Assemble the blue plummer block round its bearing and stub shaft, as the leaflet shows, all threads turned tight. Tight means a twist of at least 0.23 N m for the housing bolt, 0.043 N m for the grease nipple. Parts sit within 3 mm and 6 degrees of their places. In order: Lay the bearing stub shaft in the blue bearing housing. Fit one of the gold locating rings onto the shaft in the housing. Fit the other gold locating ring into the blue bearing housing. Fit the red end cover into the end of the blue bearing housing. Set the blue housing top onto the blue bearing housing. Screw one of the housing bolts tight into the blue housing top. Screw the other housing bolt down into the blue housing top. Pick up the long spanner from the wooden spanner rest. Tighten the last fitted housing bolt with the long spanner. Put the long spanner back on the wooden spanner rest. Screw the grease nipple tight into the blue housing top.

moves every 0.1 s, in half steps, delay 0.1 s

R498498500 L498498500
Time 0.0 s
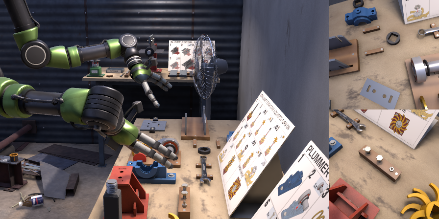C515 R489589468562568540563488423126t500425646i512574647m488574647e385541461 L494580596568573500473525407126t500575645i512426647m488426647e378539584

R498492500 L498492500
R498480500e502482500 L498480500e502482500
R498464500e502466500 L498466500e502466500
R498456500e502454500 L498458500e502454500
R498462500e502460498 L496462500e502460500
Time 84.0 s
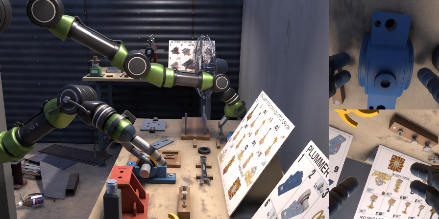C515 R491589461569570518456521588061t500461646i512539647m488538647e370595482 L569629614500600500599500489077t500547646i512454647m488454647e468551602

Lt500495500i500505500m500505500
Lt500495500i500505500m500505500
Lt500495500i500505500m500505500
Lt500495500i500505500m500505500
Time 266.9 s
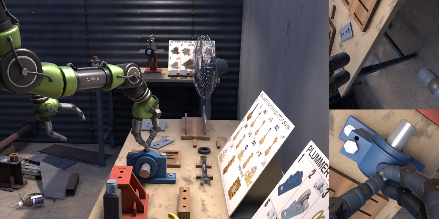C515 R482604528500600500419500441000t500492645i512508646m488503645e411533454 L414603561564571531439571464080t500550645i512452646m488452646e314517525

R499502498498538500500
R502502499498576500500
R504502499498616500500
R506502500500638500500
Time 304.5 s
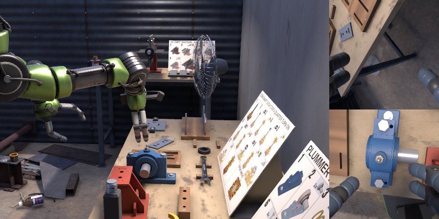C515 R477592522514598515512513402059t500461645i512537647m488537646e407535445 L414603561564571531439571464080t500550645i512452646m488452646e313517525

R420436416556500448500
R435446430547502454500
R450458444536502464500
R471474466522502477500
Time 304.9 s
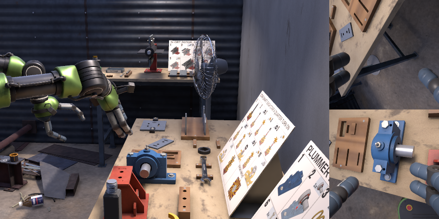C515 R466582511538583541519536409060t500461646i512538647m488538646e380534425 L414602561564570532440571464080t500550645i512452646m488452646e314517525

hold
hold
hold
hold
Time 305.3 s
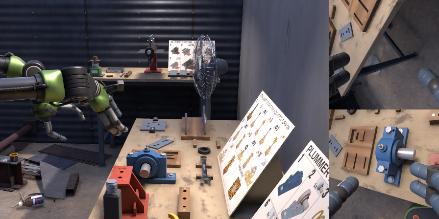C515 R464580508544577546521541411060t500461646i512538647m488538646e371531420 L414602561564570532440571464080t500550645i512452646m488452646e314517525

hold
hold
hold
hold
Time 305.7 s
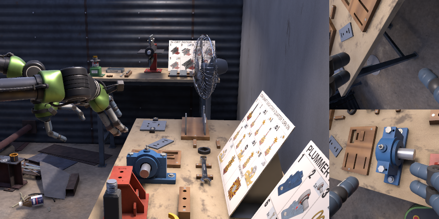C515 R464580508544577546521541411060t500461646i512538647m488538646e371531420 L414602561564570532440571464080t500550645i512452646m488452646e314517525

hold
hold
hold
hold
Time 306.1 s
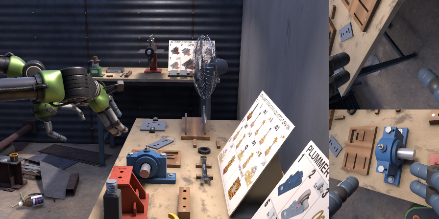C515 R464580508544577546521541411060t500461646i512538647m488538646e371531420 L414602561564570532440571464080t500550645i512452646m488452646e314517525

done
